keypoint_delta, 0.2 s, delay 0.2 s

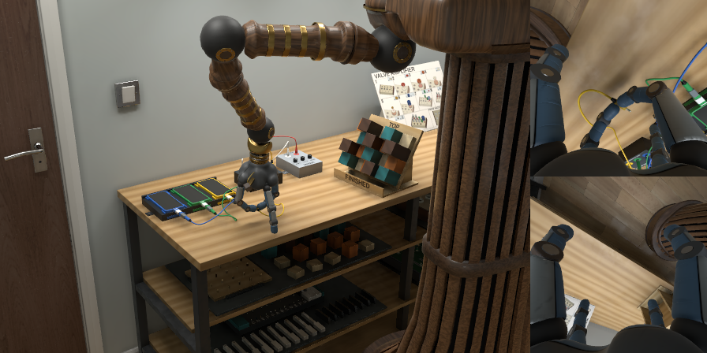R 884 654 2240, 0 100 0, -93 0 -38, 195, tips 0 -110 179, 109 0 179, 0 109 179, -109 0 179. L -35 893 1818, -6 99 11, -88 0 -47, 2, tips 0 11 162, 116 0 176, 0 -11 162, -115 0 177. Base. Camera 938, 0 39 92, 100 1 0

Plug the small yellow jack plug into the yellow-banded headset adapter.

R500500500t500500500i500500500m500500500r500500500 L476500531503501503495501499t500491494i500500500m500513490r499500500
